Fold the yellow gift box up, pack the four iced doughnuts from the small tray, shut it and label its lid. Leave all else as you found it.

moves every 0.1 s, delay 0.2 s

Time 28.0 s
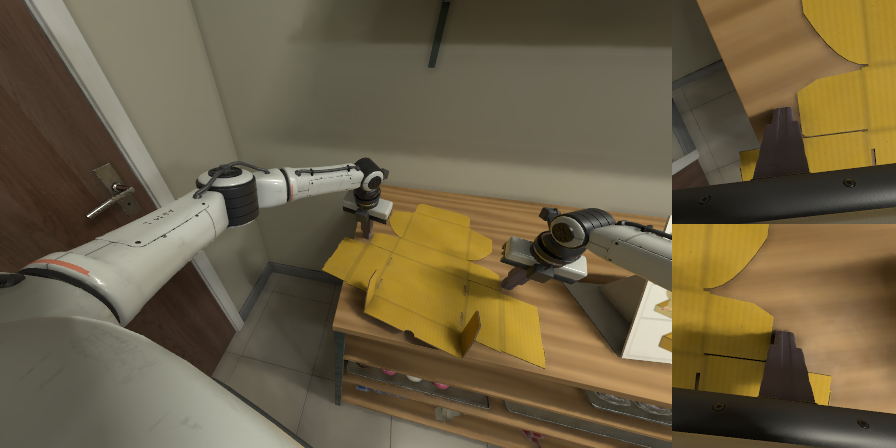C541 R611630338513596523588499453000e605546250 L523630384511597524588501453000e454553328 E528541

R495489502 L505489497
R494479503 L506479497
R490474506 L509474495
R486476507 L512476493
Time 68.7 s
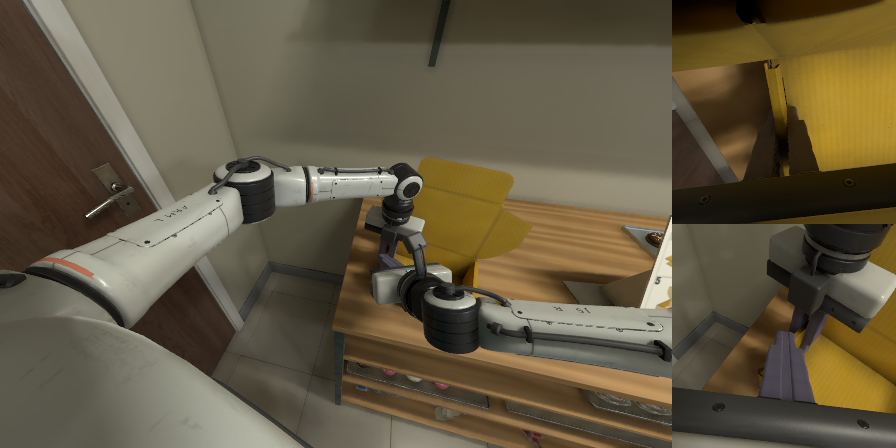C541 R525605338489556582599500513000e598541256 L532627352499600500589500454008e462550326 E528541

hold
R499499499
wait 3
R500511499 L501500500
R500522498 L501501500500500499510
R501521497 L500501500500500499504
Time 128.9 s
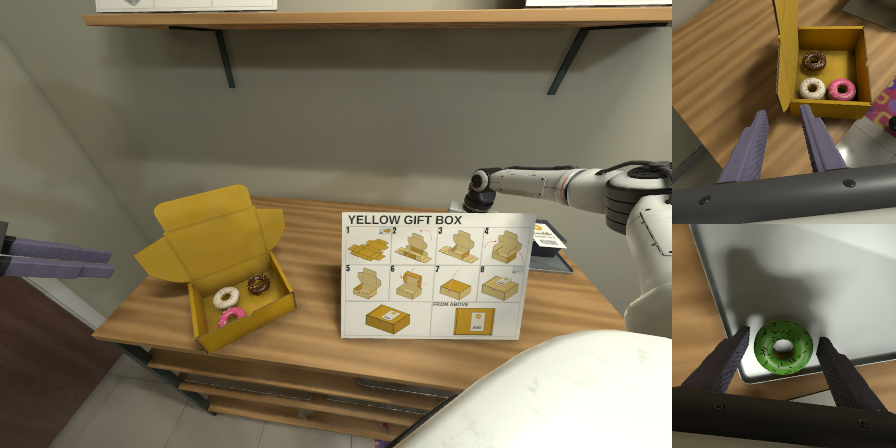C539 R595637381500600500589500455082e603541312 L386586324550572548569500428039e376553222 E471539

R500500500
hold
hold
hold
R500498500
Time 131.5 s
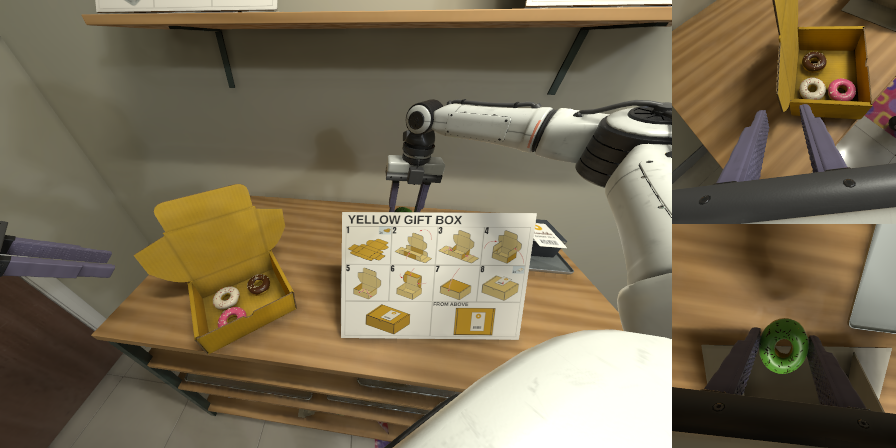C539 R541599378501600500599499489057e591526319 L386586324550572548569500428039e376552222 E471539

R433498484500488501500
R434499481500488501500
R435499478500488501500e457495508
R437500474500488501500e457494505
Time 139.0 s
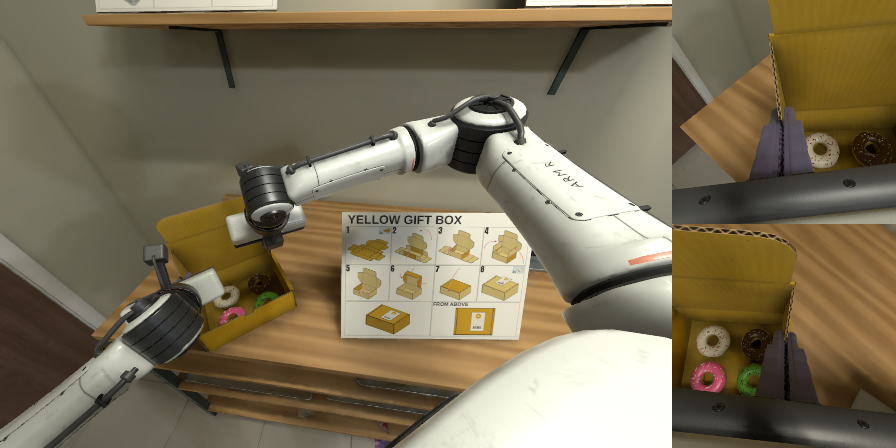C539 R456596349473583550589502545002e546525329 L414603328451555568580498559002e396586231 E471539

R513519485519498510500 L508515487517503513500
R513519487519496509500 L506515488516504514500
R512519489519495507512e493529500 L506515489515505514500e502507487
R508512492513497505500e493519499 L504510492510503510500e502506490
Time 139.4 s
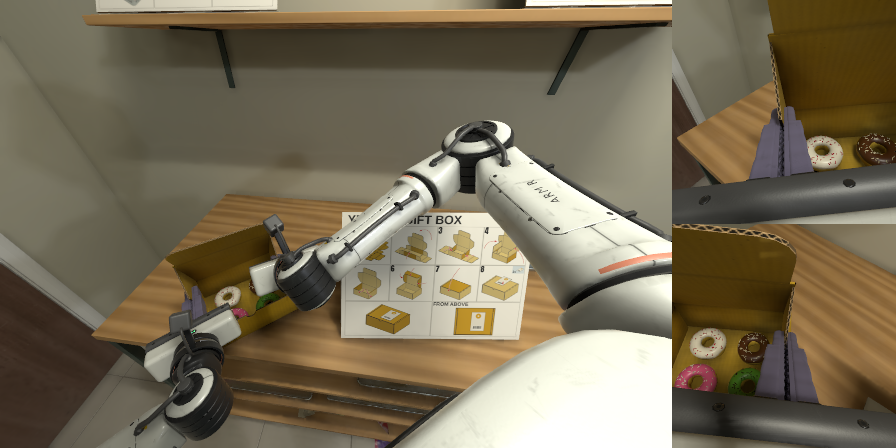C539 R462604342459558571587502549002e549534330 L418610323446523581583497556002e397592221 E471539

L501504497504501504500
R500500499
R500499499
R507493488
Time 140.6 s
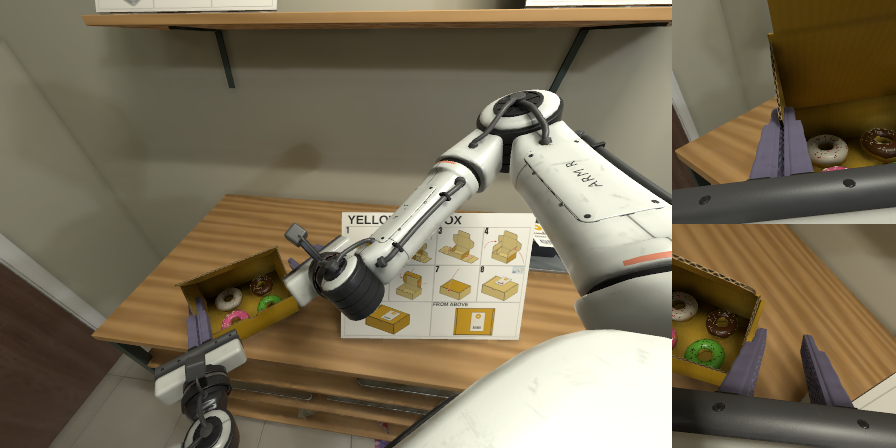C539 R477598341462557573577475559042e558524329 L419613321448507585585500553002e398595216 E471539

R493478504493477477510
R492478501492474480500e513475487
R492478501492473480509e506480489
R492478501492473480500
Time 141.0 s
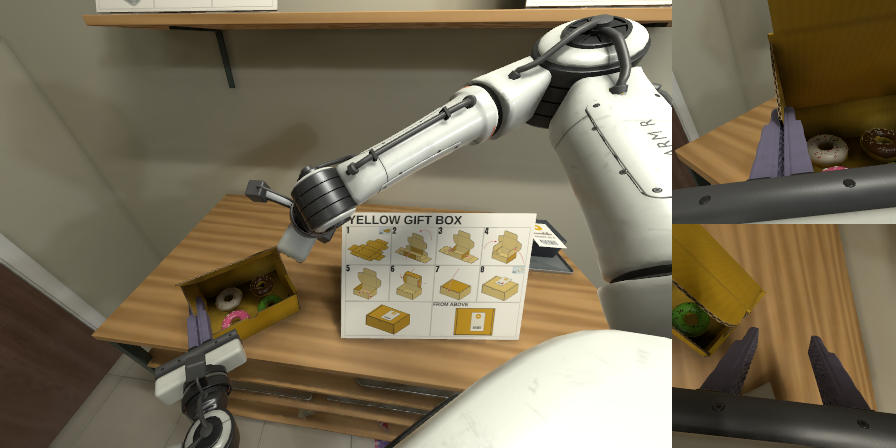C539 R475585346473577558538454580061e561508323 L420613321448507585585500553002e398595216 E471539

R491479499492473481500
R480487491493478485500
R466496482495484490500
R458501479497487492500e453498498
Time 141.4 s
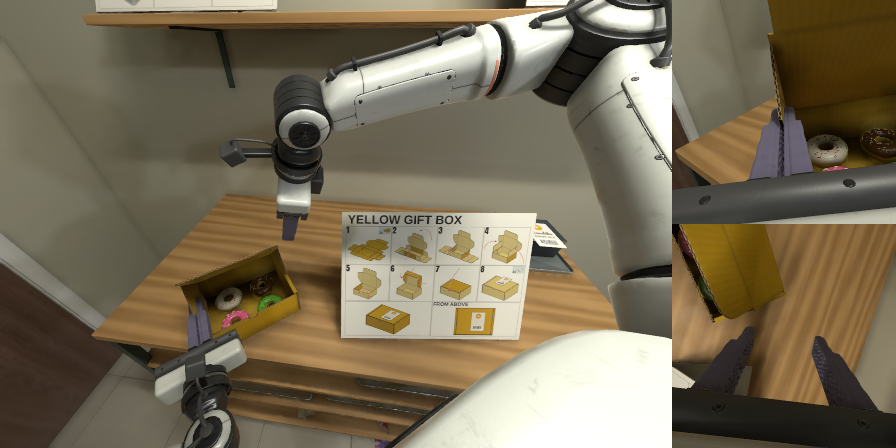C539 R470575346477590537490460591070e561501320 L419613321448507585585500553002e398595216 E471539

R457502479498488493500e452499495
R458501479497489494500e453503494
R458501479497489494500e453507492
R458501479497488494500e452509488
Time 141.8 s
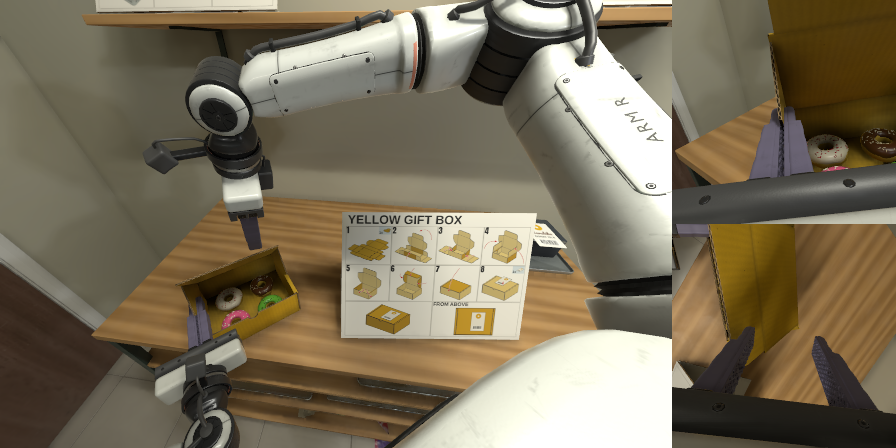C539 R452576337482594528467468589070e541501319 L420613321448507585585500553002e398595216 E471539

R459501479497488494500
R473500486499493496500
R490500495500498499500
hold
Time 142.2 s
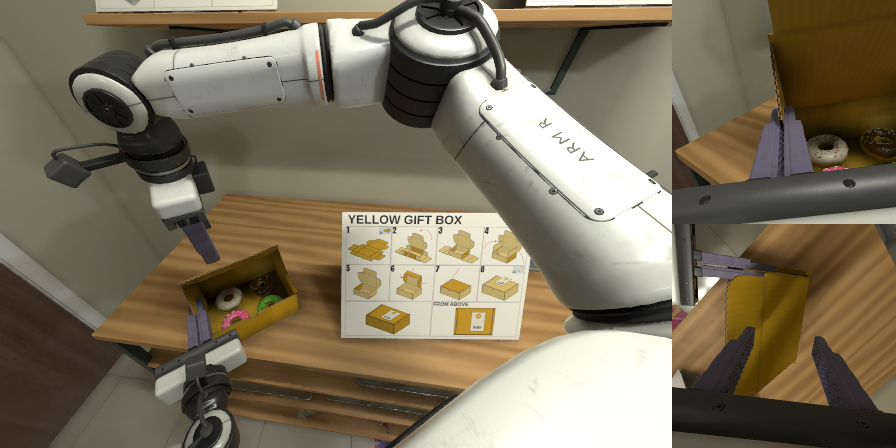C539 R435576328488597520450476583070e520505314 L420613321448507585585500553002e398595216 E471539

hold
hold
hold
R504511495496499498500
R508522489492499496500
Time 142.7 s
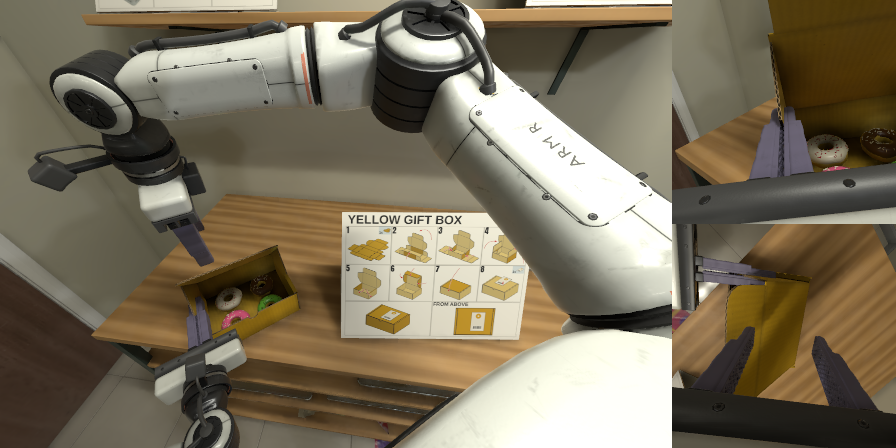C539 R434576327488597520449476583070e517505313 L419613321447507585585500553002e398595216 E471539

R508527489490500494500
R506528491488500492500
R504531495486500490500
R502530499486500491497e474529494
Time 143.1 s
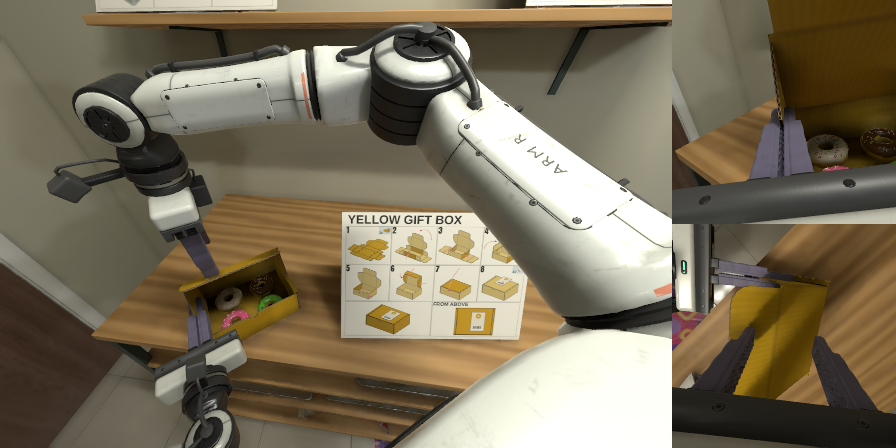C539 R436583324493599510448487584070e516510315 L419613321447506585585500553002e398595216 E471539

R500525501492500495500
R499520503501500500487
R498515505510500506500
R497510507517500510489
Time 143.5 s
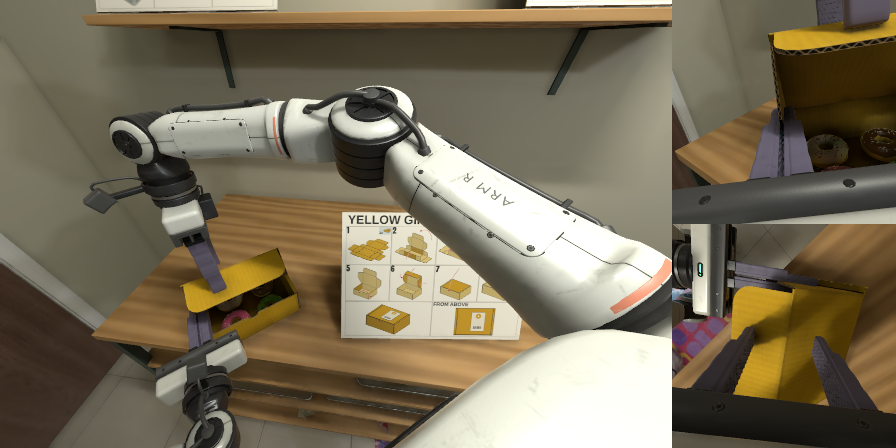C539 R437594322505599491447511584068e507522313 L420613321448506585585500553002e398595216 E471539

R497508506520500512500
R498507505516500510514e515480502
R500502502500500500500
R503498497484501489527
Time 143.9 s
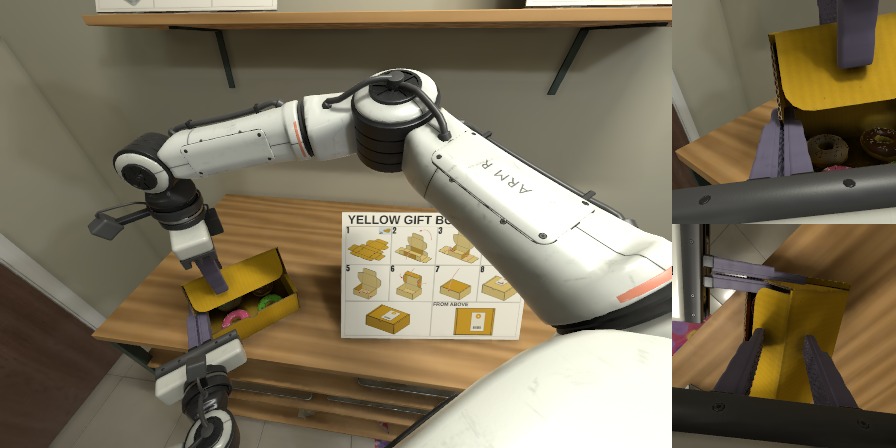C539 R436598324493599512447486584047e514517316 L419613321447506585585501553002e398595216 E471539

R503496495480501487500
R502496495482500489500
R502496496484500491500 L500500499500500500510
R502497497490500494500
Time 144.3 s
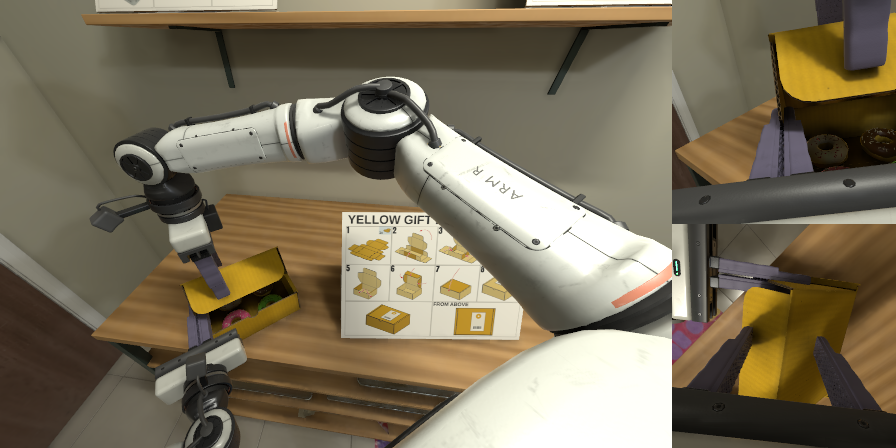C539 R436598324500600501447499585075e509521314 L420613321447507585585500553002e398595216 E471539

R500499498496500498500
R500500499
hold
hold
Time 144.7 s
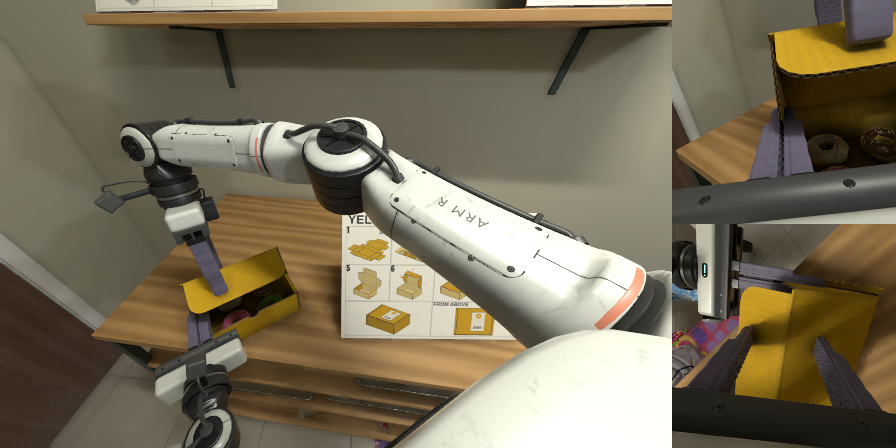C539 R437596322511598482448522583075e500528309 L420613321447507585585501553002e398595216 E471539

hold
L507501489
L517503473
L522504465e505509486
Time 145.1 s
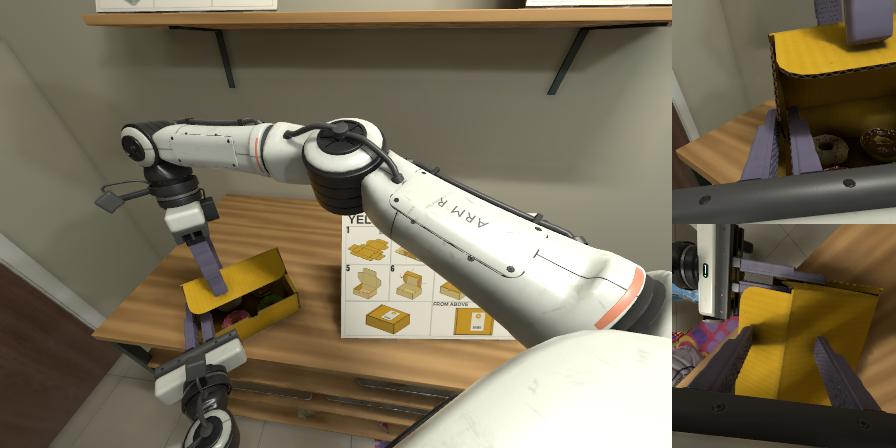C539 R437596322511598481448522583075e500528309 L420613320447507585585500553012e398595216 E471539

L520503466e504507487
L504501476497508498500e481489478
L484500486493520496500e450459462
R500503499503500501500 L477499495491524496500e445443459
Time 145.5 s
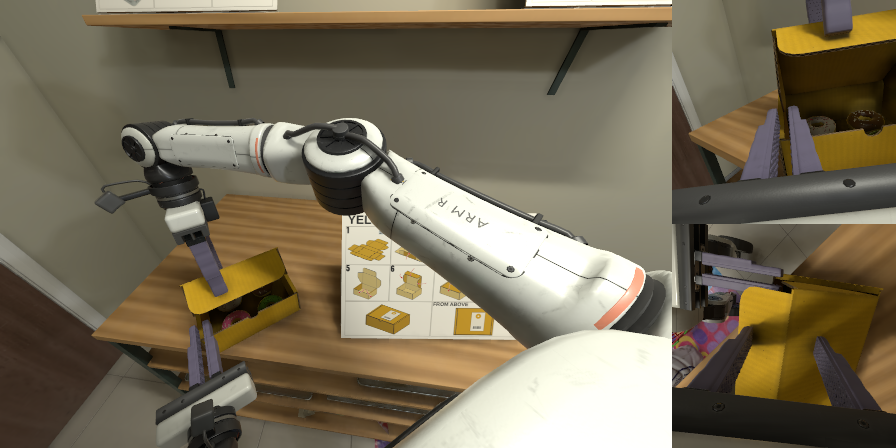C539 R437596322511598481448522583075e500528309 L428615306449509586586500551012e400598211 E471539

R502509497507500503500 L485500506491521497500e463451473
R505513494510500506500 L494501514492518499500e477463486
R506516493512500508500e528481516 L496503518492518499500e483467492
R505515492512500508500 L495505517492518499500
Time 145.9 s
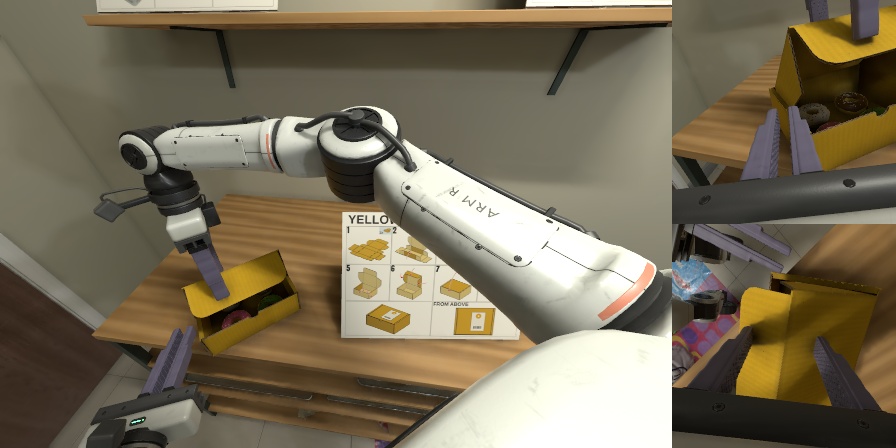C539 R438598321508599489448514584075e504525312 L421614306480522595598500521012e381579196 E471539

R504510494507500504500 L498510509495512499500
R501504497503500502491 L501514501
R500505501508500505500 L501511499
R498508503515500509482
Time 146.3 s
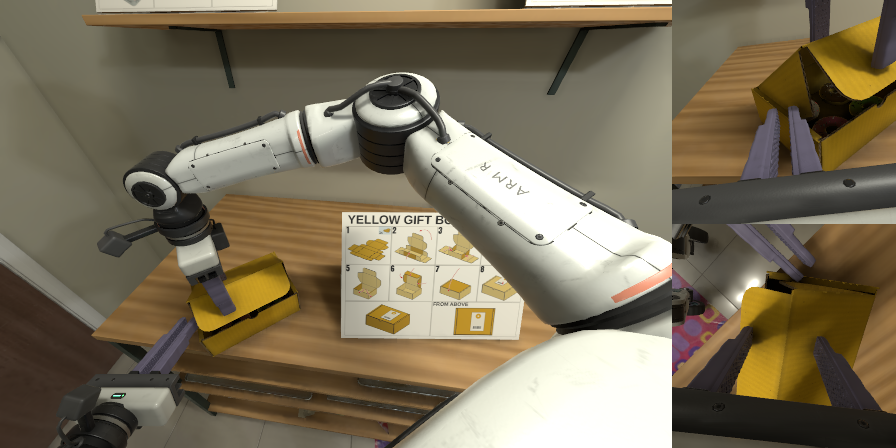C539 R440603318498600503447496585075e514519317 L420617311500530595600500500012e375568193 E471539

R497509505519500511500 L501510499497500500500
R497508505520500512474e501479492
R498508504519500512500e495481488
R498508504518500511500
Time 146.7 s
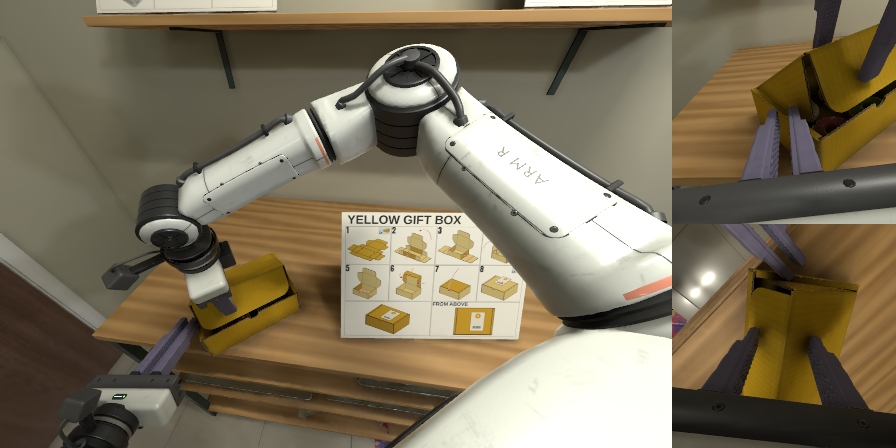C539 R439606320484595527450468581052e517513317 L420617311500529596600500500012e375569193 E471539

R499510503515500509500
R500513501511500507504
R501513499507500504500
R501512498502501501500 L500509498
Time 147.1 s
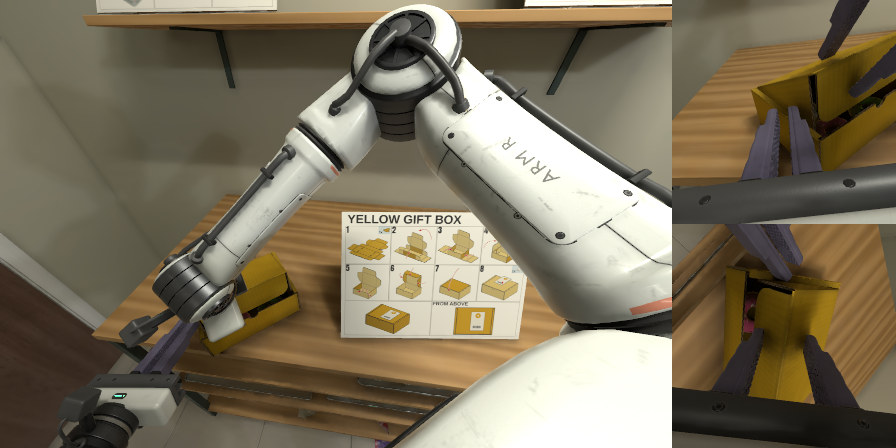C539 R439610320469582548456443569049e513507312 L420617312500529596600500500012e375569193 E471539

R502510498491501493500 L499500498
R502505499481501487497 L496490497498500501500
R501501499476500485500 L490479491500501506500
R501501497475500485500 L485473486503503510500
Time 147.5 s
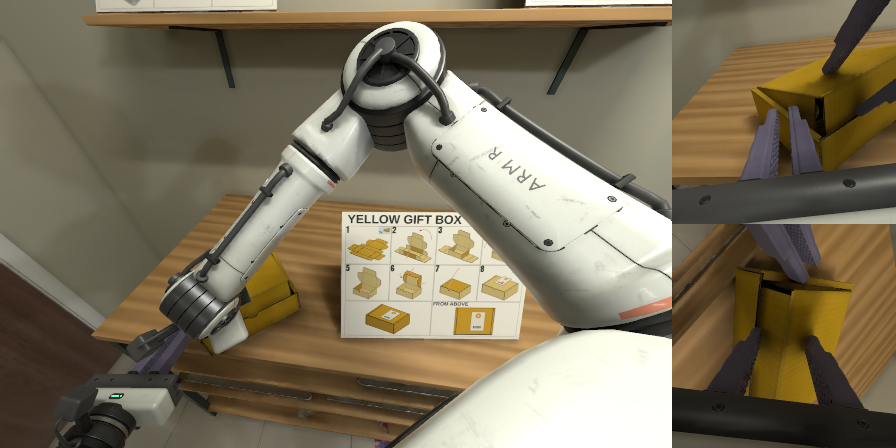C539 R440614318471583547456444570054e511510312 L419616311500530596600500500012e375568193 E471539

R502505496475500485500 L489483489502502507500
R502509496476500486500 L496495496501501503500
R501512497478500487500
R501512498482500489500
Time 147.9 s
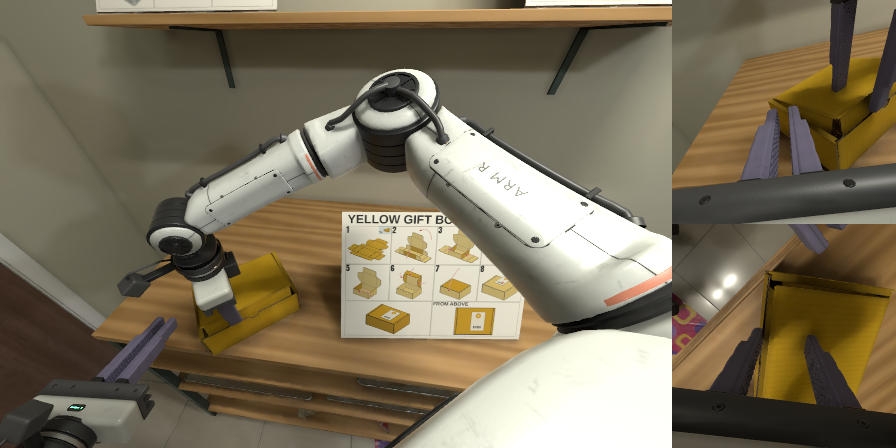C539 R441615317495599510447489584051e514518317 L415607306500528596599510497012e373561185 E471539

R501510498490500494500
R500506498
R500497498e499496499
R501487499500500500500e503488500
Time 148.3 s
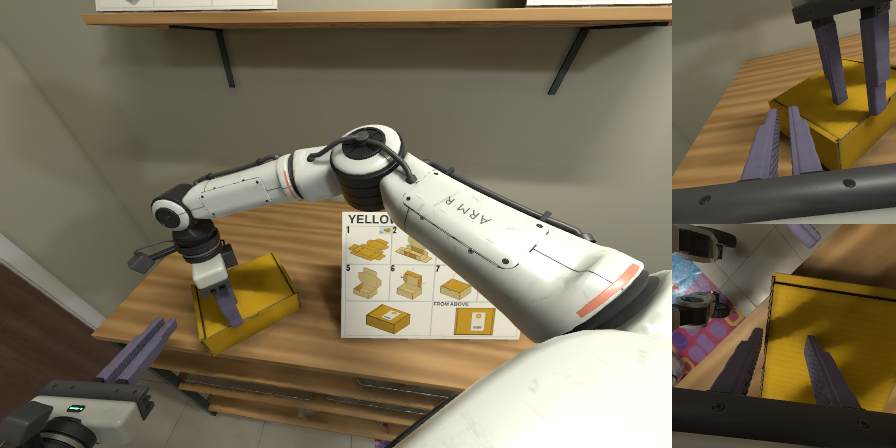C539 R441619316507599489448513584051e508531316 L415608306500528596599510497012e374561185 E471539

R505473502504500503500e514475505
R509466505508500505500e523468508 L500500500
R507477503506500504500e517478505
R502492501e505492501
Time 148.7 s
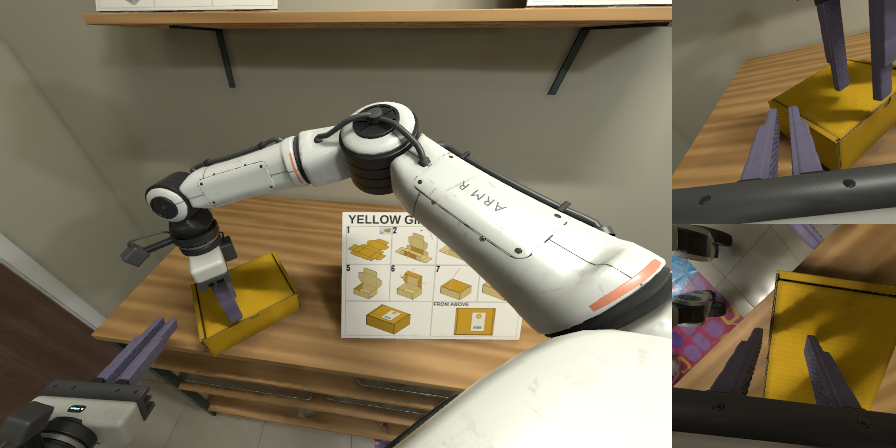C539 R443611317504600494447508585051e511525317 L415608306500528596599510497012e374561185 E471539

hold
hold
R513479514503499504500
R526458529506499509497
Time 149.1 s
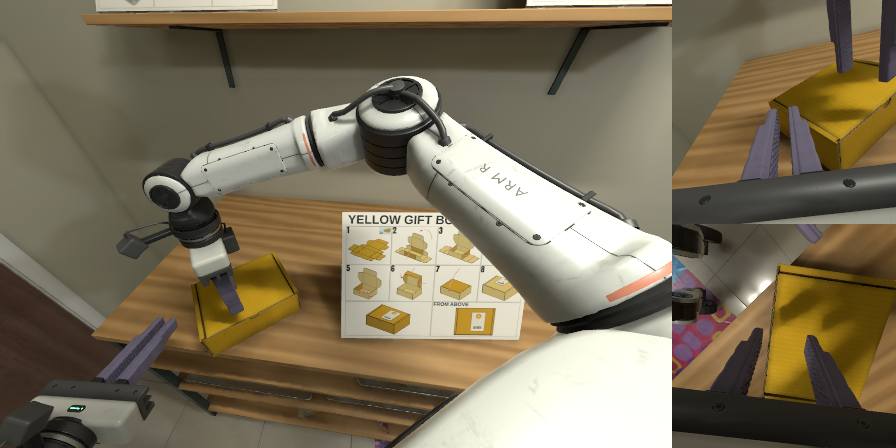C539 R444607318502600497447503585051e515520318 L415608306500528596599510497012e374561185 E471539

R532450535509499511500e559466510
R533452534511500510500e558468503
R534454534513501509500e558474498
R537456536515502509500e559480494 L500499502499500500509
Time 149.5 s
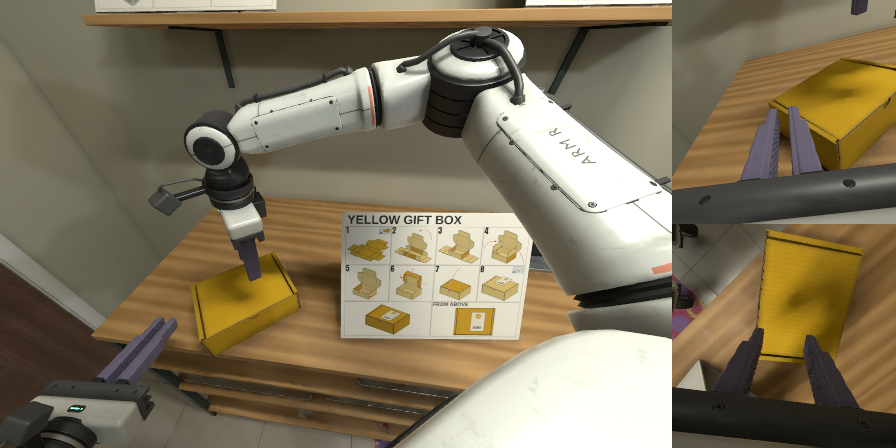C539 R454589330488599508447487583048e533510322 L415608306500527596599510497012e373561185 E471539

R541460540518503508500e558485491 L500493509494503503500
R543464542520505507496e556490489 L501488517489507506518
R544468544521507507500e552496487 L501486520487508507500
R546472546522508507500e549502486 L502486519486508507508e493462530
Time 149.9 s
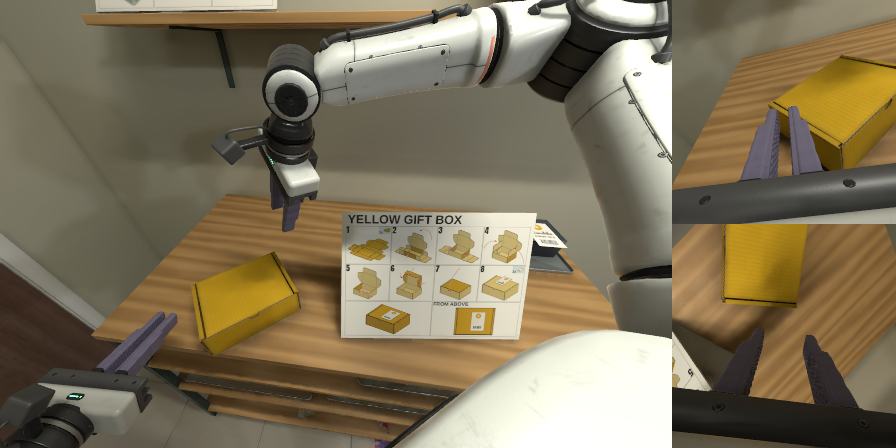C539 R469572344476593529452462579048e560500320 L415606308501531595599512495012e373559187 E471539

R548475548523510506500 L503488517485508508500
R549476548524512506497 L503490516486507508507
R551478547524512506500e540530493 L503492515486507508500
R552479546525512507500e539539494 L504493513485507508506
